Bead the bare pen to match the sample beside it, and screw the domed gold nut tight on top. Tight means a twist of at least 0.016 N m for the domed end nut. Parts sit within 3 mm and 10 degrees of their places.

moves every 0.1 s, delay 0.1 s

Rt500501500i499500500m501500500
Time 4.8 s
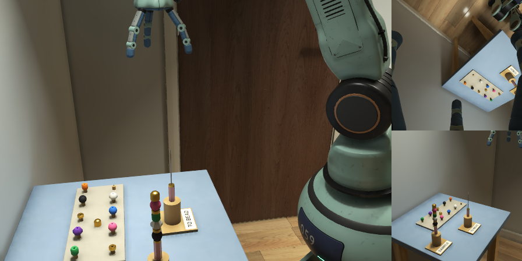C523 R474541484500600499537499407142t500418647i571541647m429541647e544470434

R498502495t500512500i490494500m510494500
R494504487501500500500
R489507475t500511499i491495499m509495499
R484511463t500507499i491495499m509495499
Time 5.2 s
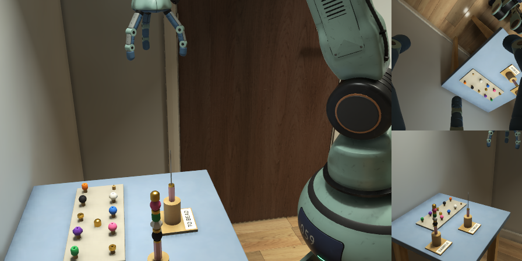C523 R472542480500600500537500407126t500429647i561535647m439535647e545470433

R481513457500501500500t500506500i490495500m510495500
R480515456t500505500i490494500m510494500
R481517456499501500500t500506500i489494500m511494500
R481517457499502501500t500507500i490494500m510494500
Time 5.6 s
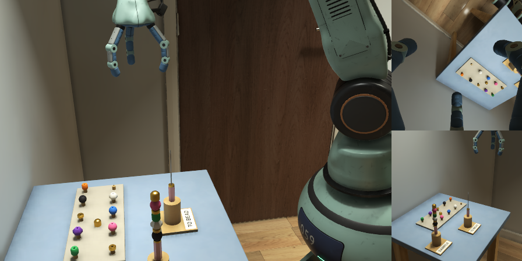C523 R464549461501600501536500407105t500437647i551529647m449529647e544470429

R481518458t500508500i490494500m510494500
R481520459t500508500i490494500m510494500
R482522460499501500500t500508500i490494500m510494500
R482524460t500509500i490494500m510494500
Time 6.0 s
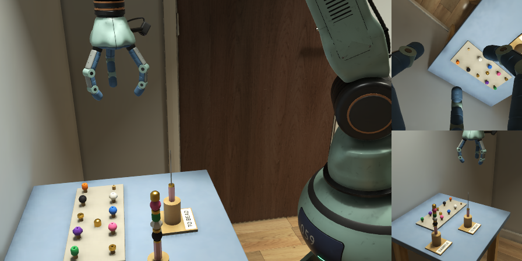C523 R456557442500600500534500406080t500446646i539523647m461523647e539472425

R482526461500501501500t500510500i490494500m510494500
R483528461500501501500t500512500i490494500m510494500
R484531463499501501500t500512500i489494500m511494500
R484534466499502500500t500512500i489494500m511494500
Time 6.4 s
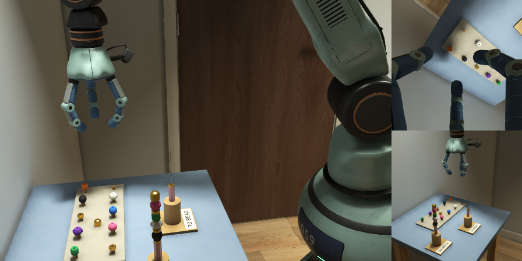C523 R449569425500600501533501405054t500459647i527516647m473516647e532476421

R486536471t500512500i495497500m505497500
R489540474t500512500i495497500m505497500
R492537481499501501500t500512500
R496528490t500503499i493496498m507496498
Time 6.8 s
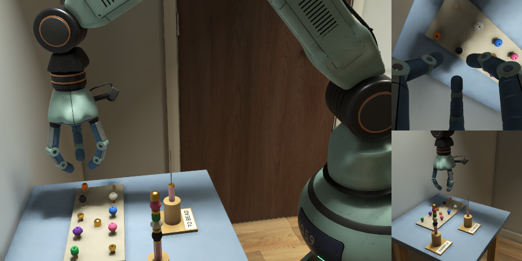C523 R443586412501600500531500405032t500473647i520511647m480511647e522483417

R498516496t500510495i483490491m517490491
Rt500504499i495497498m505497498
Rt500510497i492495496m508495496
Rt500498503i509505505m491505505
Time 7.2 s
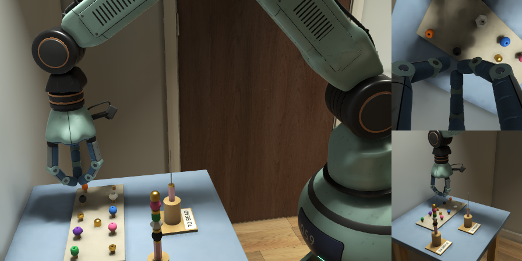C523 R443592411500600500530500405010t500482644i509505642m491505642e519487416

hold
R501505501
R502512502
R502517502i502501500m498501500
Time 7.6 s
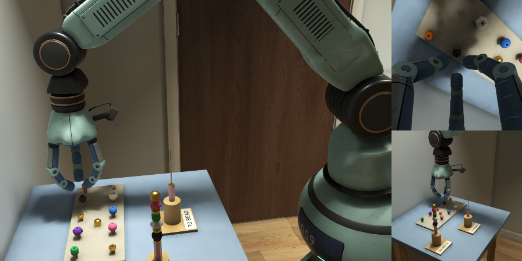C523 R443593411500600500530500405022t500480647i516509647m484509647e518487416

R501518501
R500515500
R500511500t500501500i499500500m501500500
R500507500t500505500i496498500m504498500
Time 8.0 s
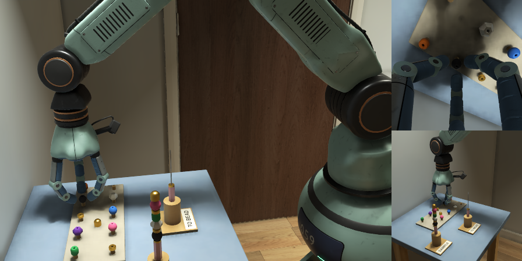C523 R443600411500600500530500405024t500480647i517510646m483510646e516489416

R500504500
R500502500t500505500i496497500m504497500
Rt500505500i496497500m504497500
Rt500505500i496497500m504497500
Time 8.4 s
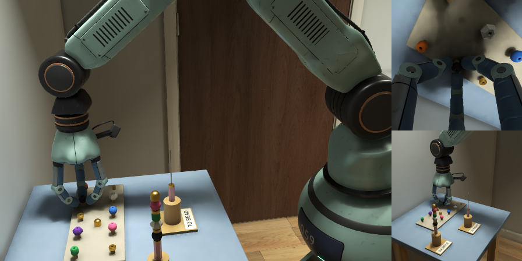C523 R443602411500600500530500405015t500485647i513508647m487508647e515490416

Rt500501500i496498500m505498500
Rt500503498i496498498m504498498
R500495500t500506496i493496495m507496495
R500487500
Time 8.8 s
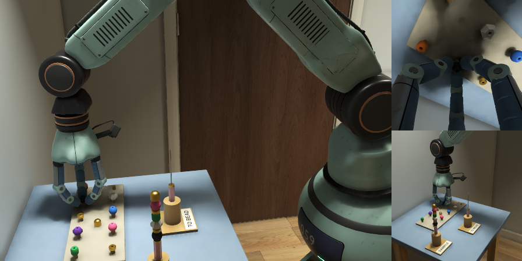C523 R443602411500600500530500405012t500486647i512507647m488507647e515490416

R503473500
R506459499t500505498m506497497
R512450497
R520450495
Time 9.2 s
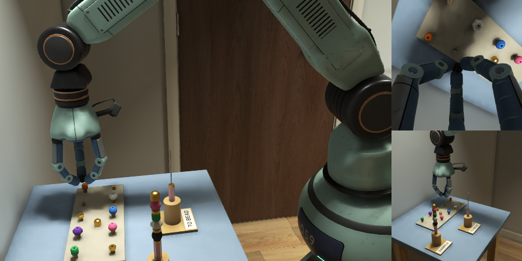C523 R445588411500600500530500405011t500487646i512507646m489506646e521485416

R529455492
R537460490
R544468488
R549476487
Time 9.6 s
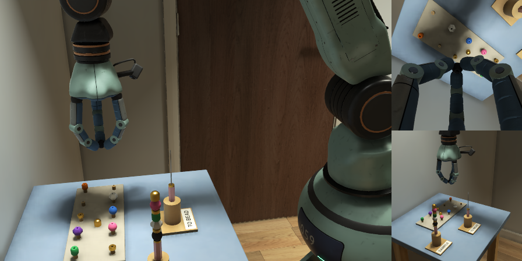C523 R459569407499600500530500405011t500487646i512507646m489506646e537474416

R551485487
R553492487
R547498488
R535502491
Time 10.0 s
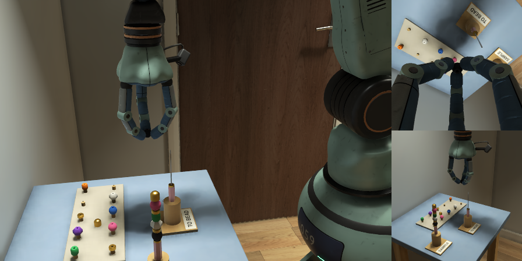C523 R481563402499600500530500405011t500487646i512507646m489506646e558465418

R520503494
R507502498
hold
hold
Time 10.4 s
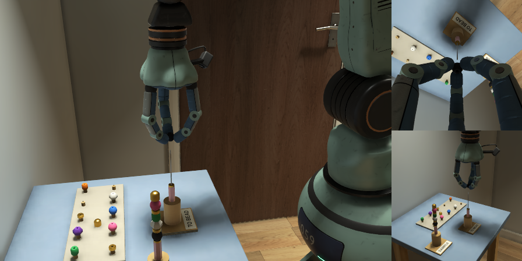C523 R489564400500600500530500405011t500487646i512507646m489506646e566464419

hold
R500504499
R499507499
R499509499
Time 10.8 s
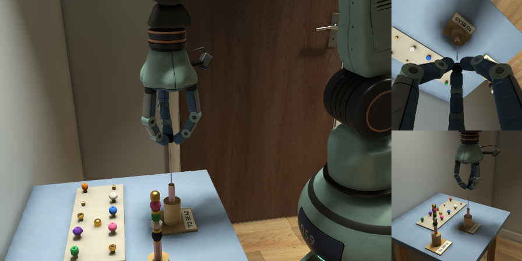C523 R489565400500600500530500405011t500487646i512507646m488506646e565464419

R500508500
R500506500
R500504500
R500504500
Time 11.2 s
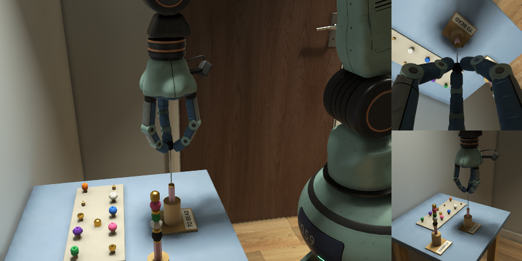C523 R489568400500600500530500405011t500487646i512507646m488506646e563464419

R500505500
R500507500
R500509500
R500512500
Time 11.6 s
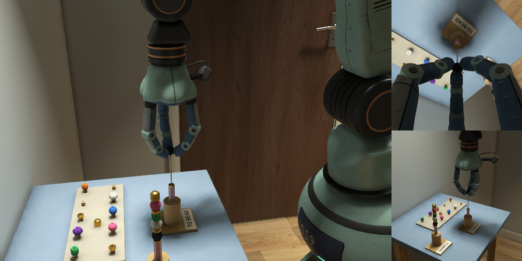C523 R489570400500600500530500405011t500487646i512507646m488506646e562464418

R500516500
R500518500
R500519500
R500519500
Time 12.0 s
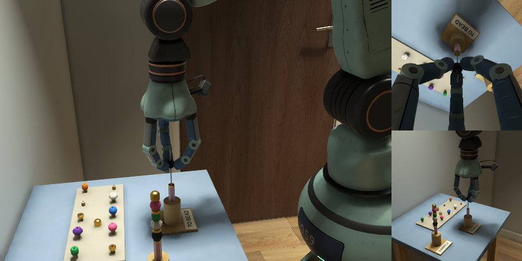C523 R489578400500600500530500405011t500487646i512507646m488506646e559465417

R500517500
R500513500
R500508500t500504498i495496498m505498498
R500505500t500501499i498499499m502499499
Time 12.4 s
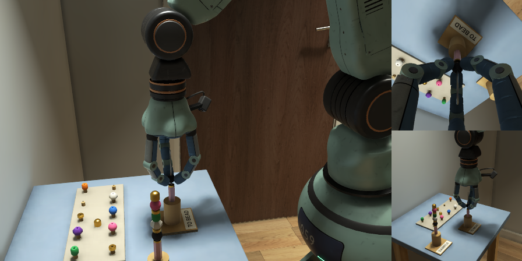C523 R489584400500600500530500405011t500487646i512507646m488506646e555466416

Rt500499500i501501500m499500500
R500501500t500497500i503502500m497501500
Rt500495500i504503500m495503500
Rt500494500i505503500m495503500
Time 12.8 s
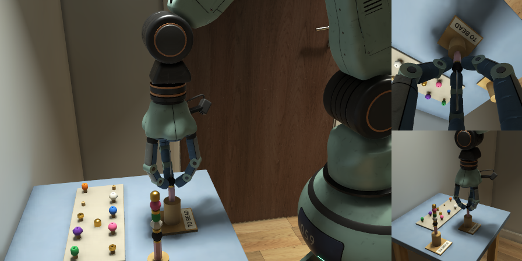C523 R489585400500600500530500405015t500485646i514508646m487507646e554467416

Ri503502500
hold
R500493500
R500483500
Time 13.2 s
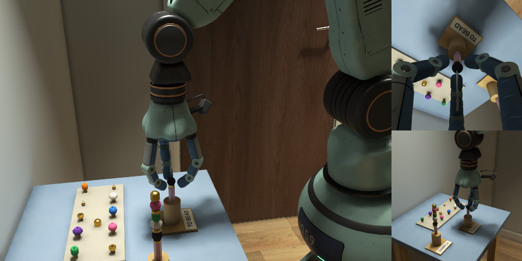C523 R489585400500600500530500405025t500480646i518510646m482510646e554467416

R500469500
R500456500t500501500m501500500
R490455500500497500500t500502499i497498499m503499499
R474465500500493500500t500505498i493496497m507496497
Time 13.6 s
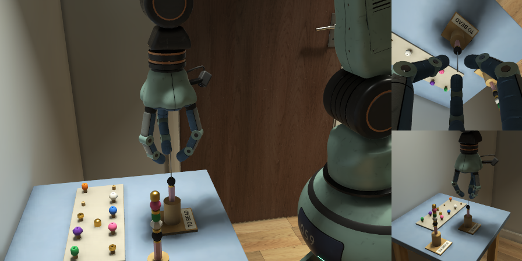C523 R488569400500600500531500405024t500480646i518510646m483510646e561465418

R459481499501492499500t500502499i498498499m502499499
R449497499501491499500t500504499i495497498m505497498
R448511499500491500500t500497502i503502502m497502502
R449520499500492501500t500501500i499499500m501499500
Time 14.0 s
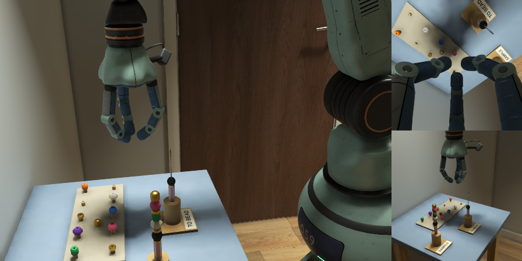C523 R470563399501600500543500410014t500484645i513507644m487507644e552467416

R456528499500493501500t500498501i503502502m497502502
R461537499500493501500m498501501
R469544499500494501500
R477549500500495501500
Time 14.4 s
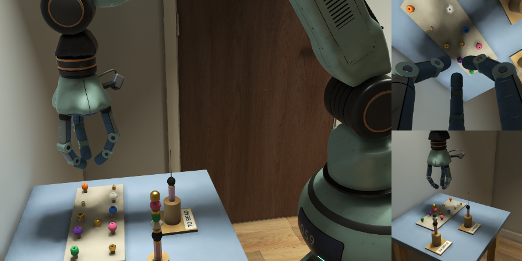C523 R451577399501600500552500415019t500482646i515509646m485509646e532477413

R486544500500497501500
R493534500
R498521499
R500508499
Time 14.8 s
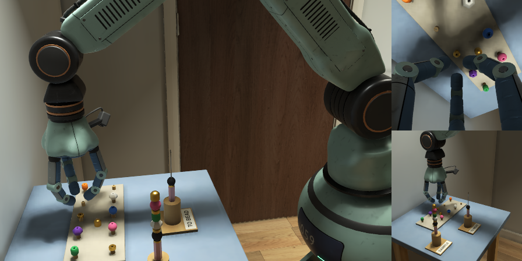C523 R446594399500600501555500417020t500482646i515509646m484509646e520486411

R500502500
hold
hold
R500503500
R501509500
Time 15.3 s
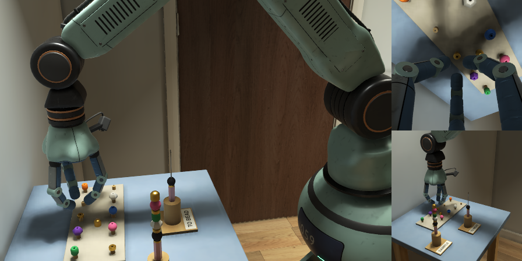C523 R446595399500600500555500417020t500482646i516509646m484509646e519487411

R500513500
R500514500
R500513500
R500511500i499500500
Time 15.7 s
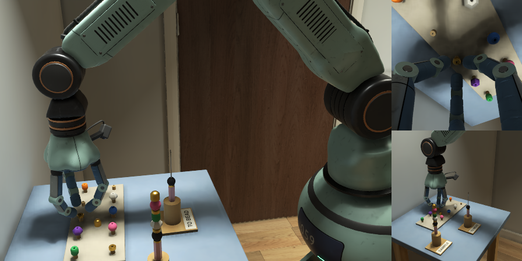C523 R446600399500600500555500417020t500482646i516509646m484509646e518488411

R500507500t500504500i496498500m504498500
R500504500
Rt500504500i496497500m504498500
Rt500504500i496497500m504498500
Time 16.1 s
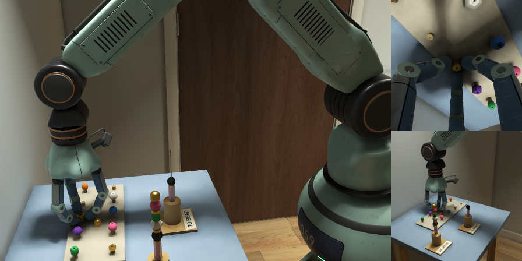C523 R446603399500600500555500417015t500485646i513508647m487508646e516490411

R500500500t500504500i496497500m504498500
Rt500504500i495497500m504497500
Rt500501499i497498498m503498498
R500496500t500505497i493496495m507496495
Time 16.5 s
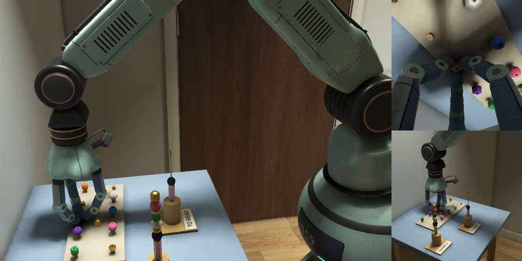C523 R446603399500600500555500417009t500488647i510506648m489507647e516490411

R500489500i493496495
R502475500m505497497
R505461500500502500500
R510452500500504500500i495496497m504496498
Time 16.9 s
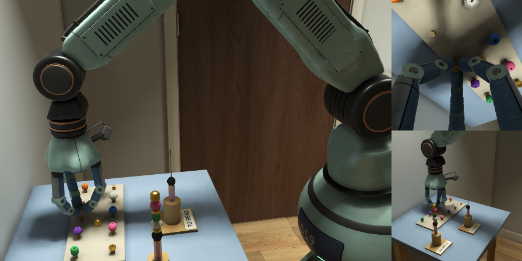C523 R446597399500600500555500417007t500487646i509506646m491506646e519487411

R517451501500506500500
R526454501500507500500
R534459500500508499500
R541468500500508499500
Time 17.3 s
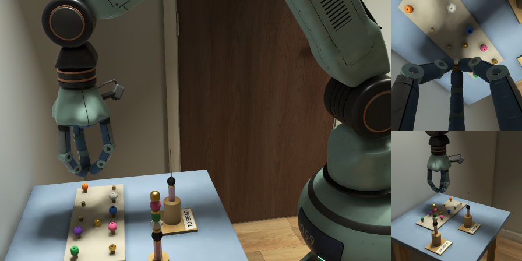C523 R454576399499600500548501412007t500487646i509506646m490506646e532477413

R547475501500508499500
R551483501500509499500
R552491501500509499500
R545498501500506499500i496495497
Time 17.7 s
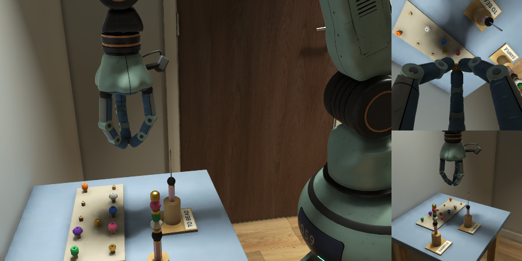C523 R474565399499600500536500407007t500487646i509506646m490506646e552467416

R534502501500503499500
R520503500
hold
R501501500
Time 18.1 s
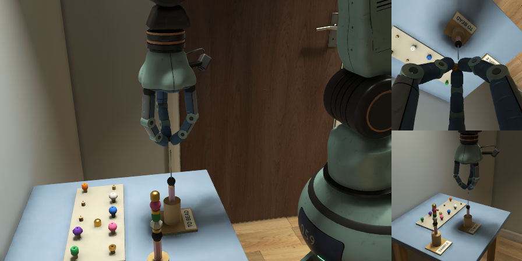C523 R489565400500600500530500405007t500487646i509505646m490506646e565464419

hold
hold
R500502500
R500505499
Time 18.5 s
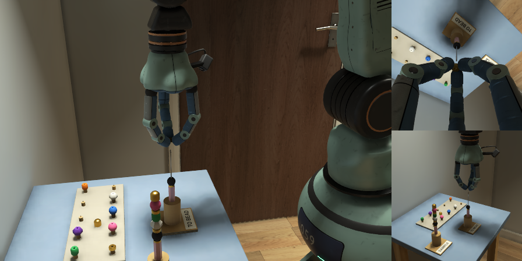C523 R489565400500600500531500405007t500487646i509505646m490506646e565464419

R500507499
R500507500t500506497i497496498m503495498
R500506500
R500505500
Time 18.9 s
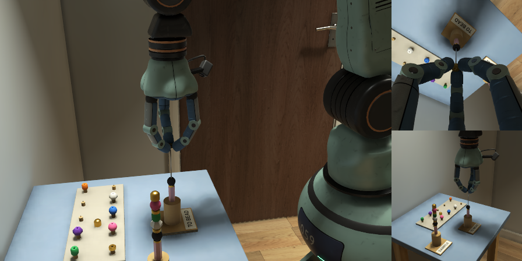C523 R489568400500600500531500405007t500487646i509505646m490506646e564464419

R500504500
R500504500
R500506500
R500508500
